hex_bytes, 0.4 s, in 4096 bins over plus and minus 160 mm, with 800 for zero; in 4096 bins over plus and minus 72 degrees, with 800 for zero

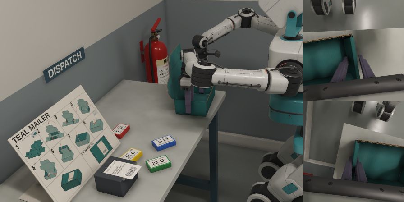R 181 872 1739, 0 100 0, -33 0 -94, 9. L 102 865 1538, -2 100 -6, -34 -7 -94, 38. Base. Camera 1698, -4 47 88, 100 9 0

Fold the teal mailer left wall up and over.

8018008007FE7F5808FFF80980980C800800800F08800800800
